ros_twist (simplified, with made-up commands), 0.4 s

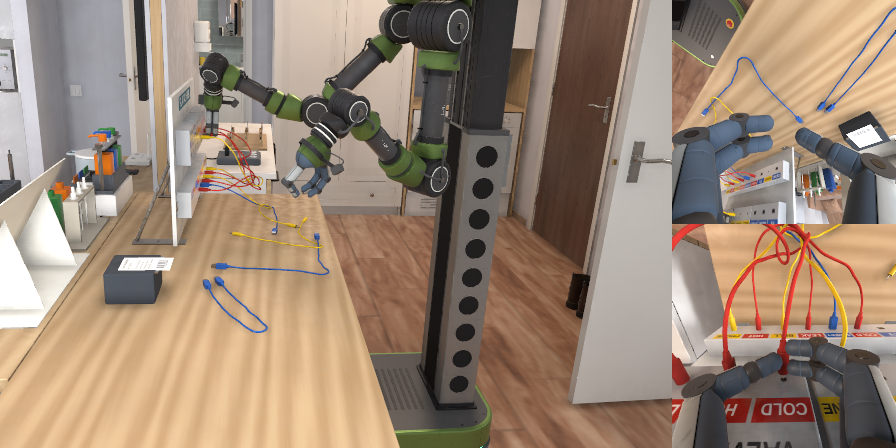R 675 -305 1050, 5 1 -100, -8 100 0, 3, tips 0 -10 127, 12 10 131, -12 10 131. L 422 366 1036, 22 -26 -94, 76 64 0, 21, tips 0 20 130, 12 -18 130, -12 -18 131. Base. Camera 529 1759 1429, -13 -94 -31, -99 12 5

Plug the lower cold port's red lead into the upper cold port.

right_twist: {linear: {x: 0.008, y: 0.000, z: -0.002}, angular: {x: 0.00, y: 0.00, z: 0.00}}
right_gripper: {position: 0.000}
right_thumb: {thumb_x: 0.000, thumb_y: 0.000, thumb_z: 0.000}
right_index: {index_x: 0.000, index_y: 0.000, index_z: 0.000}
right_middle: {middle_x: 0.000, middle_y: 0.000, middle_z: 0.000}
left_twist: {linear: {x: 0.000, y: 0.000, z: 0.000}, angular: {x: 0.00, y: 0.00, z: 0.00}}
left_gripper: {position: 0.021}
left_thumb: {thumb_x: 0.000, thumb_y: 0.000, thumb_z: 0.000}
left_index: {index_x: 0.000, index_y: 0.000, index_z: 0.000}
left_middle: {middle_x: 0.000, middle_y: 0.000, middle_z: 0.000}
cmd_vel: {linear: {x: 0.000, y: 0.000}, angular: {z: 0.000}}
